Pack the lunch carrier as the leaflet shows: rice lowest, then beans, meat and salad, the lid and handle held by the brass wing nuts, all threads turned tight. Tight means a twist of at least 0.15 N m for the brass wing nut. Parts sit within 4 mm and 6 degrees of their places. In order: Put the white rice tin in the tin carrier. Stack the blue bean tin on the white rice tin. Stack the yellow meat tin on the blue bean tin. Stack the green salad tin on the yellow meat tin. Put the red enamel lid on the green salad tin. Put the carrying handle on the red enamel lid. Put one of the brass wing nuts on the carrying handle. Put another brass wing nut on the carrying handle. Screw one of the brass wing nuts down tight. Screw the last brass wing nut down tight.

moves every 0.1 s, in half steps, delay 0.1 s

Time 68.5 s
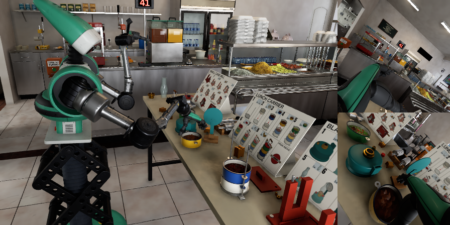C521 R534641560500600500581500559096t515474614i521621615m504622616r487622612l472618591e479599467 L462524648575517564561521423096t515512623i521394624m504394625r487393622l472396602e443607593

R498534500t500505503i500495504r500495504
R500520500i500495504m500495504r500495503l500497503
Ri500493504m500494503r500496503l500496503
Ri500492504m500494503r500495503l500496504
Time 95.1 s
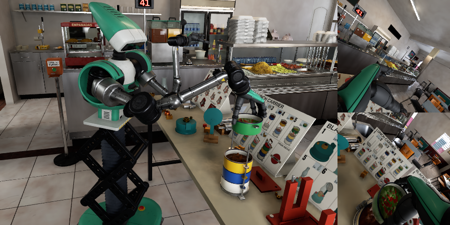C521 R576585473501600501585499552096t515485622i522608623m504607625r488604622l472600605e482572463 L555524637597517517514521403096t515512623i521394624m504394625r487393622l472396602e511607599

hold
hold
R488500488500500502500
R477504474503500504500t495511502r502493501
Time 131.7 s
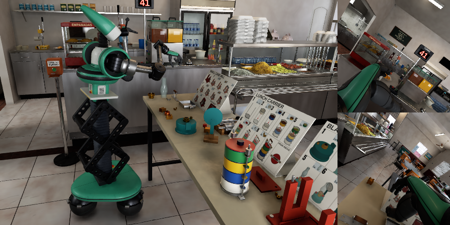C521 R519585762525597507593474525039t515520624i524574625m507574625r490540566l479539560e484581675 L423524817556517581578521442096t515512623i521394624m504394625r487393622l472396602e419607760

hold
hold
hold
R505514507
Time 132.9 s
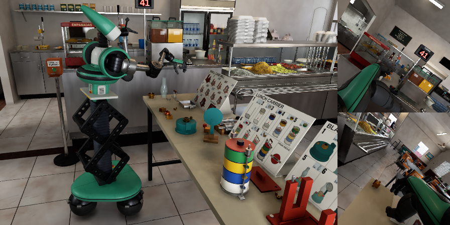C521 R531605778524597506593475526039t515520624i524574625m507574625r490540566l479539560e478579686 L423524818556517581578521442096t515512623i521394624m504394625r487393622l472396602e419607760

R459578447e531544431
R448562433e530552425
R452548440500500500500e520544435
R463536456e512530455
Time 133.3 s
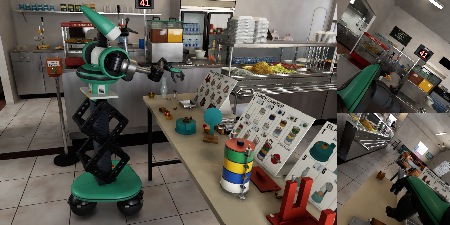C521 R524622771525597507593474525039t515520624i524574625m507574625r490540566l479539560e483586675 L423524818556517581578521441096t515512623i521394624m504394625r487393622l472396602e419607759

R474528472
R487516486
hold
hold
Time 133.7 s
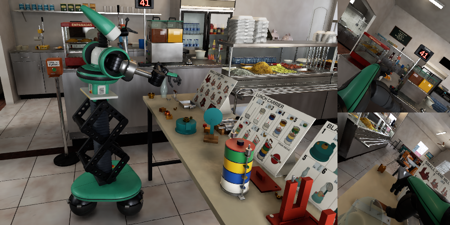C521 R519628764525597507593474525039t515520624i524574625m507574625r490540566l479539560e484591668 L423524818556517581578521441096t515512623i521394624m504394625r487393622l472396602e419607760

hold
R500514502
R501530504500498500500
R499540504
R500536502500498500500
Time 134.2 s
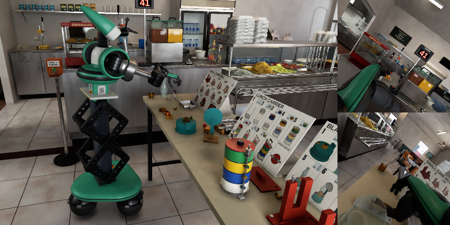C521 R519631764525597507593474526039t515520624i524574625m507574625r490540566l479539560e484592668 L423524818556517581578521442096t515512623i521394624m504394625r487393622l472396602e419607760

R500530500
R500526500t500502500i499497500m500497500
R500522500t500505500i499495500m500495500
R500520500m500495500
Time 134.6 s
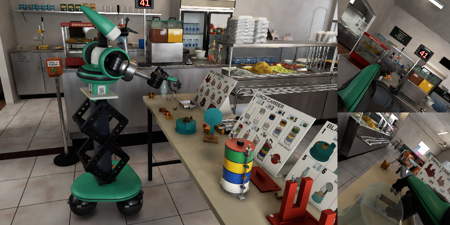C521 R519637765525597507593474527038t515520624i524573625m506573625r490540566l479539560e482595668 L423524818556517581578521442096t515512623i521394624m504394625r487393622l472396602e419607760

R500514500t500504500i500495500m500495500
Rt500503500i500496500m500495500
Rt500503500i500496500m500495500
Rt500503500i500495500m500494500
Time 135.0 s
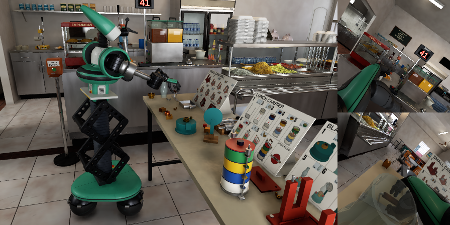C521 R519640765525597507593474527027t515525624i523568625m506567625r490540566l479539560e482596669 L423524818556517581578521442096t515512623i521394624m504394625r487393622l472396602e419607760

Rt500504500i500495500m500494500
Rt500504500i500495500m500494500
Rt500504500i500495500m500494500
Rt500504500i500495500m500494500
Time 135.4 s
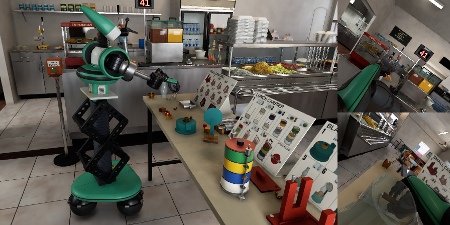C521 R519640765525597507593474527016t515530624i523561625m506560626r490540566l479539560e482596669 L423524818556517581578521442096t515512623i521394624m504394625r487393622l472396602e419607760

Rt500499500i500495500m500500499
Rt500502500i500499500m500497499
Rt500507498i500498499m499496498r500500499l500500499
Rt501512497i499497498m499494498r500500497l500500497
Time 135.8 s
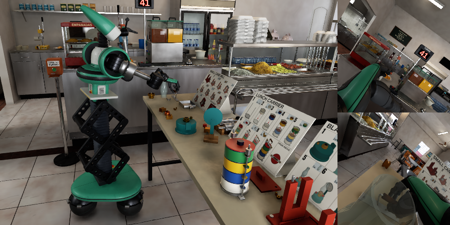C521 R519640765525597507593474527014t515529625i524557626m507558626r490540566l479539560e482596669 L423524818556517581578521442096t515512623i521394624m504394625r487393622l472396602e419607760

Rt501514496i499495498m499493497l501500497
Rt501512497r500500497
R500488498t501512497m500492497r500500497l501501498
R500470498i499494498l501501498
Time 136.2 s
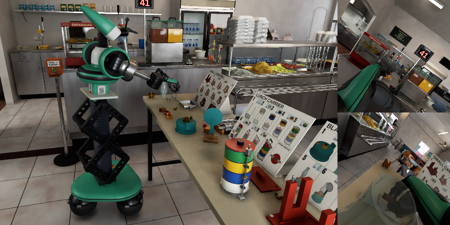C521 R519640765525597507593474527011t515531624i524558625m506557626r490540563l479539557e482596669 L423524818556517581578521442096t515512623i521394624m504394625r487393622l472396602e419607760

R504448497m500493497r500500497l500500498e513476495
R507432493500498500500r500500497l500500498e519470490
R518418478500496500500e524468475
R531412461500490500500r500501497l500501498e530468456
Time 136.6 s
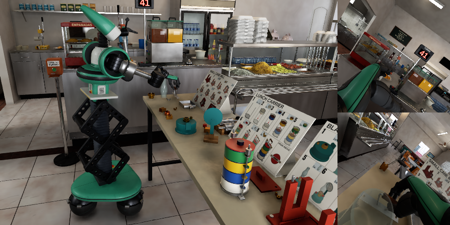C521 R520631764525597507593474527011t515531625i524557625m507557626r490540560l479540554e484592667 L423524818556517581578521442096t515512623i521394624m504394625r487393622l472396602e419607760

R545412447500484502500e535464436
R551416439498480502500
R555420435498476502500i499495498r500501499l500501499
R557422434498474502500
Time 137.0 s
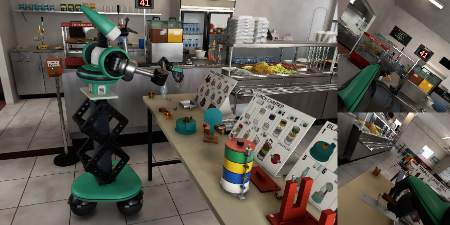C521 R528614755523597510590475536011t515531625i524557625m507557626r490541557l478541552e490586656 L423524818556517581578521441096t515512623i521394624m504394625r487393622l472396602e419607760

R558426432501472504500
R558426432501470504500r499501499l500500499
R558428430499470504500
R560428429498470502500e504462446
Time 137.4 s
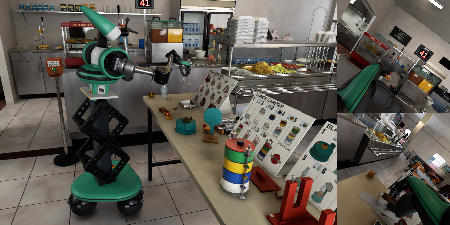C521 R540599741519597514581477553011t515531625i523557625m507557626r490542556l478542551e494580640 L423524818556517581578521441096t515512623i521394624m504394625r487393622l472396602e419607760

R560428431498470502500
R560428431498472502500
R558430432498474502500
R558428432498476502500
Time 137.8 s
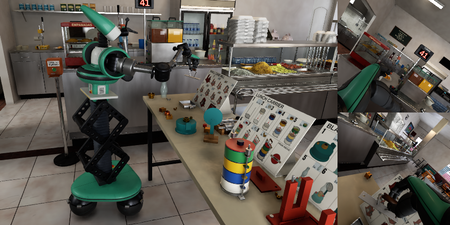C521 R552584727514598516569479569011t515531625i523557625m507557626r490542556l478542551e494572631 L423524818556517581578521441096t515512623i521394624m504394625r487393622l472396602e419607760

R555430435498480502500
R551434439498486500500
R541444449500490500500
R530458464
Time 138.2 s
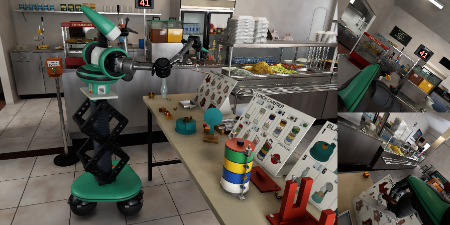C521 R564570714510598517559480578011t515531625i523557625m507557626r490542556l478542551e495566632 L423524818556517581578521442096t515512623i521394624m504394625r487393622l472396602e419607760

R518472478
R508488490
R502496498
hold
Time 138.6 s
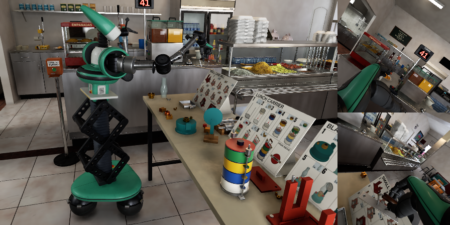C521 R568564709509598518557480580011t515531625i523557625m507557626r490542556l478542551e495562633 L423524818556517581578521442096t515512623i521394624m504394625r487393622l472396602e419607760

hold
B500498498
B499491491
B499480480
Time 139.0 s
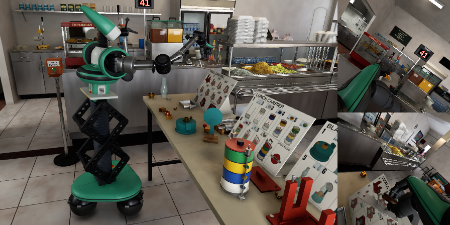C521 R568564708510598517557480579011t515531625i523557625m507557626r490542556l478542551e495562633 L423524818556517581578521441096t515512623i521394624m504394625r487393622l472396602e419607759

R502500491500498500500 B498469469
B497460459
B496453452
B495448447
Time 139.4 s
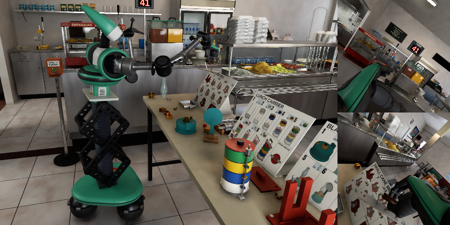C521 R576564678511598516564481574011t515531625i523557625m507557626r490542556l478542551e496562615 L442524802564517575572521434096t515512623i521394624m504394625r487393622l472396602e430607747

B494445445
B494444444
B495446445
B495450448
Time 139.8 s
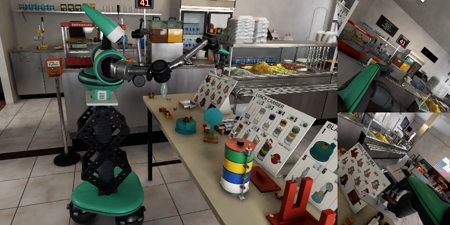C521 R582564627514598514575480563011t515531625i523557625m507557626r490542556l478542551e492562578 L469524770575517564561521423096t515512623i521394624m504394625r487393622l472396602e448607719

B496456455
B497464463
B498473472
B499484483
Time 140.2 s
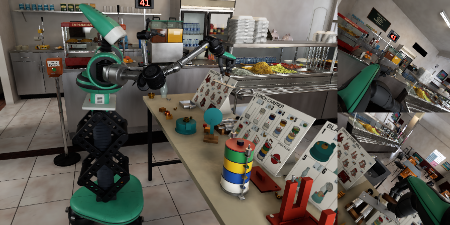C521 R581564587515598513582480553011t515531625i523557625m507557626r490542556l478542551e485562548 L486524742582517555551521417096t515512623i521394624m504394625r487393622l472396602e460607693

Rt500513496i499496499r500501500 B501492492
B505491490
B510481479
B517469466
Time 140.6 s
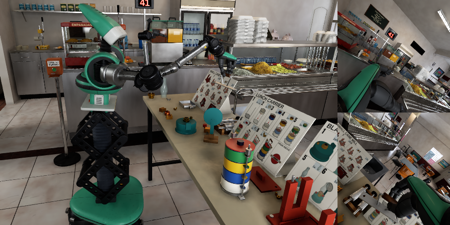C521 R580563579516598511584480551011t515531624i523558625m507557626r490543556l478542551e483562540 L491524738584517551548520415096t515512623i521394624m504394625r487393622l472396602e463607686

B522457454
B526448445
B528442439
B529442437
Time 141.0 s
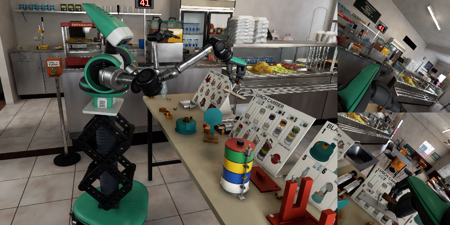C521 R583564536517598509590481539011t515531624i523558625m507557626r490543556l478542551e482562516 L517524706590517539536521409096t515512623i521394624m504394625r487393622l472396602e480607663

B528444439
B526448444
B522455451
B518465461
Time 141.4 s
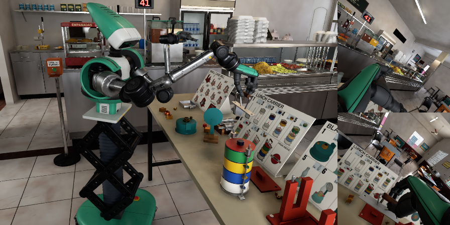C521 R578564486518598507595480523011t515531624i523558625m507557626r490543556l478542551e475562482 L542524664596517524520521404096t515512623i521394624m504394625r487393622l472396602e498607627

B512477474
B506489488
hold
hold
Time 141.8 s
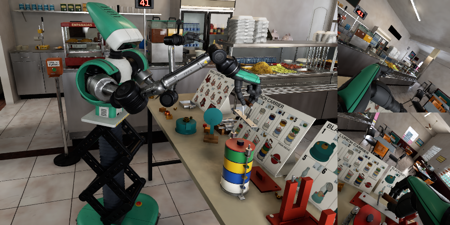C521 R574565466519598506597480517011t515531624i523558625m507557626r490543556l478542551e469562467 L549524646597517518514521403096t515512623i521394624m504394625r487393622l472396602e505607610

hold
hold
hold
hold
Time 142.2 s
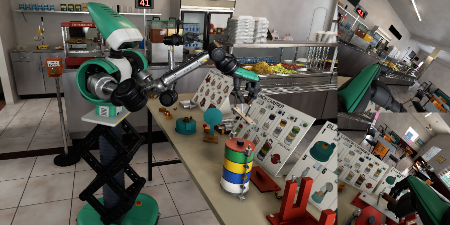C521 R574564468519598505597480517011t515531624i523558625m507557626r490543556l478542551e469562467 L549524649597517518514521403096t515512623i521394624m504394625r487393622l472396602e504607610

hold
hold
hold
hold
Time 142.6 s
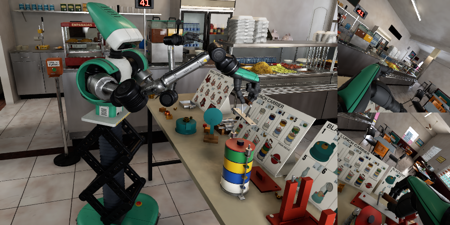C521 R574564468519598505597480517011t515531624i523558625m507557626r490543556l478542551e469562467 L549524648597517518514521403096t515512623i521394624m504394625r487393622l472396602e505607610

R500516500
R502534502
R503552504
R503558506
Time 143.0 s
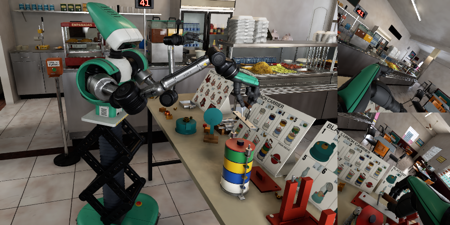C521 R574568468519598505597480517011t515531624i523558625m507557626r490543556l478542551e468563466 L549524648597517518514521403096t515512623i521394624m504394625r487393622l472396602e504607610

R503554504
R503540504
R500522502
hold
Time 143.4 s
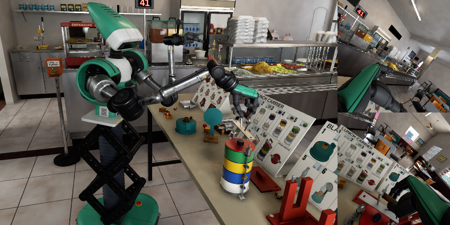C521 R575579469519598505597480517011t515531624i523558625m507557626r490543556l478542551e466569465 L549524648597517518514521403096t515512623i521394624m504394625r487393622l472396602e504607610

hold
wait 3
R500498498
hold
hold
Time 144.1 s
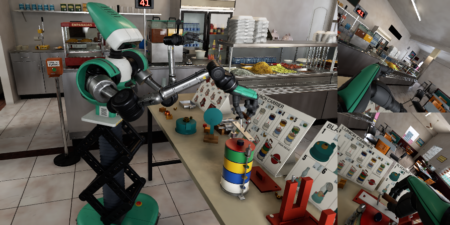C521 R575579469519598505597480517011t515531624i523558625m507557626r490543556l478542551e466570465 L549524648597517518514521403096t515512623i521394624m504394625r487393622l472396602e504607610

hold
R492498489498500498500
R485500476497498496500
R483506475497496496500
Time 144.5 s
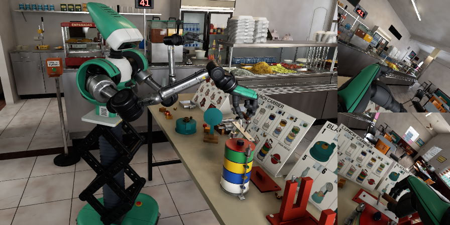C521 R574579467520598504596480517011t515531624i523558625m507557626r490543556l478542551e466570465 L549524648597517518514521403096t515512623i521394624m504394625r487393622l472396602e504607610

R489510484
R495508493
hold
hold
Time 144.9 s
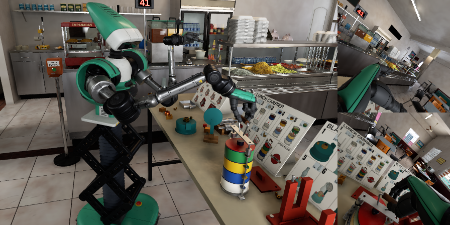C521 R572581464521598504596479519011t515531624i523558625m507557626r490543556l478542551e463571463 L549524648597517518514521403096t515512623i521394624m504394625r487393622l472396602e504607610

hold
R498502500
R498506500
R498510502
R500510502
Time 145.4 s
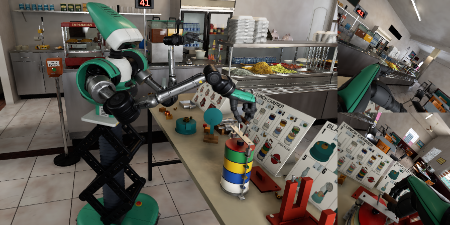C521 R572581464521598504596479519011t515531624i523558625m507557626r490543556l478542551e463572463 L549524648597517518514521403096t515512623i521394624m504394625r487393622l472396602e504607610

R500512500t499513496m499494497
R500510500
R498506500
R498500500500500498500
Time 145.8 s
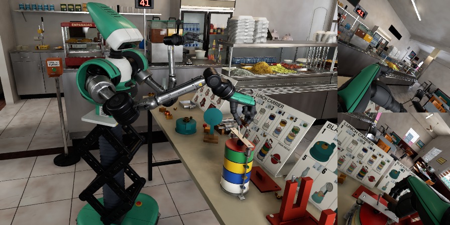C521 R572584465521598504596479519011t515531624i523558625m506557626r490543556l478542551e462573463 L549524648597517518514521403096t515512623i521394624m504394625r487393622l472396602e504607610

hold
R500498500
R500500500
R500504500
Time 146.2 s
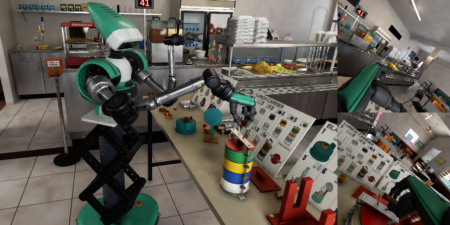C521 R572584465521598504596478519011t514531624i523558625m506557626r490543556l478542551e462573462 L549524648597517518514521403096t515512623i521394624m504394625r487393622l472396602e504607610

R500508500
R500510500
R498510500
R498508500
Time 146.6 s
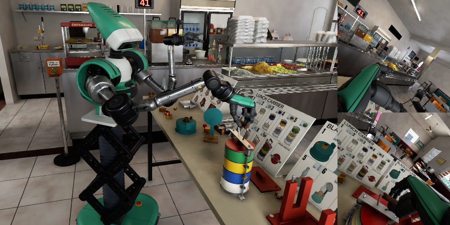C521 R572586465521598504596478519011t514531624i523558625m506557626r490543556l478542551e461574462 L549524648597517518514521403096t515512623i521394624m504394625r487393622l472396602e504607610

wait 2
Rt500506498i500497499m500496498
Rt500499500i500499500m500499500
Ri500501500m500501500
Rt500499500i500502500m500502500
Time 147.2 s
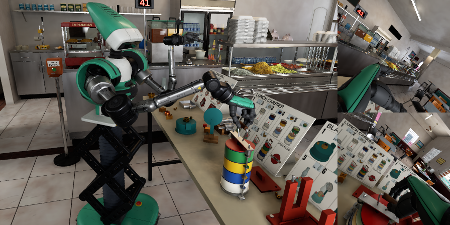C521 R572586465522598504596478519014t515529624i523558626m506558626r490543556l478542551e461574462 L549524648597517518514521403096t515512623i521394624m504394625r487393622l472396602e504607610

Rt500499500i500503500m500503500
Rt500498500i500503500m500503500
Rt500492500i500509500m500511500r500499504l501499503
R500498500t500488500i500513500m500514499l500499503
Rt500492500r500498507l501498506
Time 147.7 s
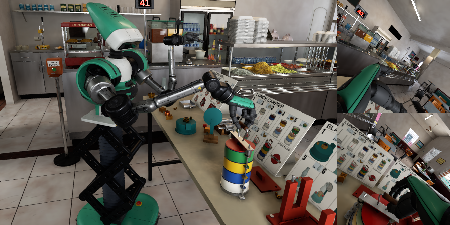C521 R572587465521598504596478519021t515527624i523563626m506563626r490543557l478541551e461574462 L549524648597517518514521403096t515512623i521394624m504394625r487393622l472396602e504607610

Rt500497500l500499504
Rr500501503l500500502
Rr500500502l500500502
Rr500500502
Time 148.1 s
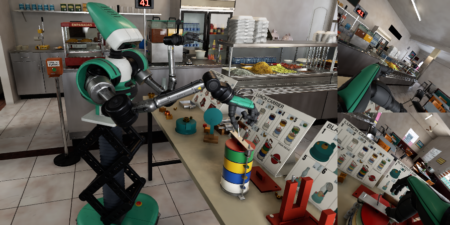C521 R572587465521598504596478519040t514519624i524574626m506574625r490541563l478540557e461574462 L549524648597517518514521403096t515512623i521394624m504394625r487393622l472396602e504607610

hold
Rl501500501
Rr500499501l501500501
R498490500
R496476499
R494458499
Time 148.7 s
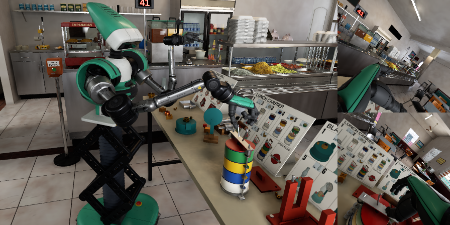C521 R572585465521598504596478519040t515519624i524574626m506574625r490540566l479539559e461574462 L549524648597517518514521403096t515512623i521394624m504394625r487393622l472396602e504607610

R494448499
R496436511500498500500e511468504
R496428531500496502500e516464507
R494440564498488498500e511478506
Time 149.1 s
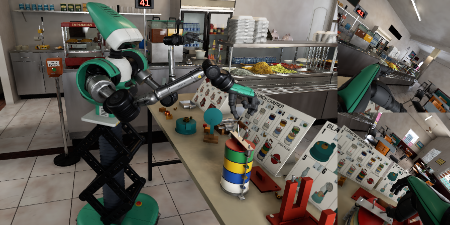C521 R571574466521598504596478520040t515519624i524574626m506574625r490540566l479539559e463570463 L549524648597517518514521403096t515512623i521394624m504394625r487393622l472396602e504607610

R493472599495476493500e502504502
R489500614491466483500
R487518612487462476500
R488522606486458472500
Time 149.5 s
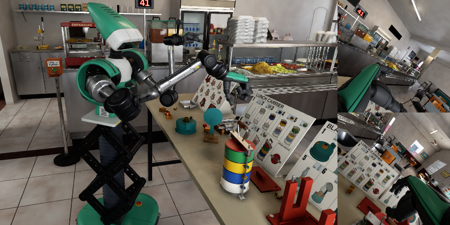C521 R569569485528596504589473538040t515519624i524574626m506574625r490540566l479539559e463569463 L549524648597517518514521403096t515512623i521394624m504394625r487393622l472396602e505607610

R487524604486456472500
R490526606488454482500
R493528609487452498500
R496528609489452516500
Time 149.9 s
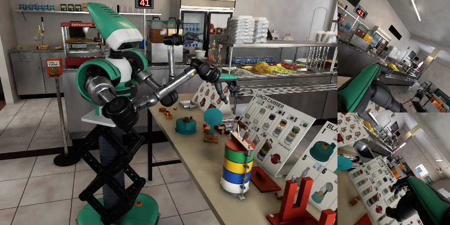C521 R567574507541591506567465565040t515519624i524574626m506574625r490540566l479539559e462576463 L548524648597517518514521403096t515512623i521394624m504394625r487393622l472396602e505607610

R500524604491456528500
R501524600493460536500e578472566
R499524602493462538500e578464577
R497522602494468534500
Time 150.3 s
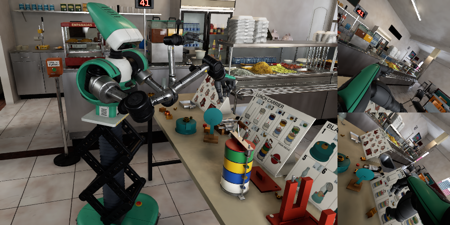C521 R566580529520598510549482585040t515519624i524574626m506574625r490540566l479539559e475574474 L549524648597517518514521403096t515512623i521394624m504394625r487393622l472396602e505607610

R495520599494476523500
R495516582496484513500
R496510562499492504500
R497506535
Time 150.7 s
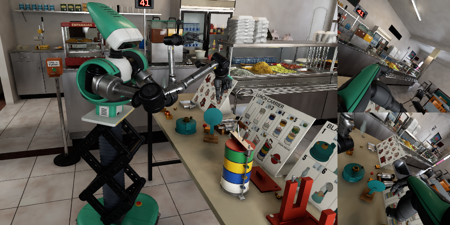C521 R565584547503600508536491593040t515519624i524574626m506574625r490540566l479539559e486570488 L549524648597517518514521403096t515512623i521394624m504394625r487393622l472396602e504607610

R499502515500500500500
hold
R500498500
hold
B500500502
B500501508
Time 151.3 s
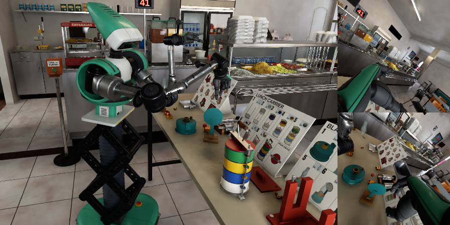C521 R564584551503600508536492593040t515519624i524574626m506574625r490540566l479539559e488570491 L549524648597517518514521403096t515512623i521394624m504394625r487393622l472396602e504607610

B500502518
B501503529
B501503538
B501504547
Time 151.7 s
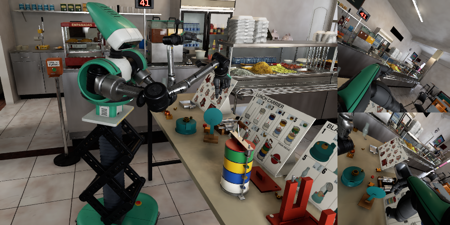C521 R566584557503600508532491594040t515519624i524574626m506574625r490540566l479539559e492570494 L545524654596517522519521404096t515512623i521394624m504394625r487393622l472396602e503607614

B500505555
B500506563
B500507569
B501507575
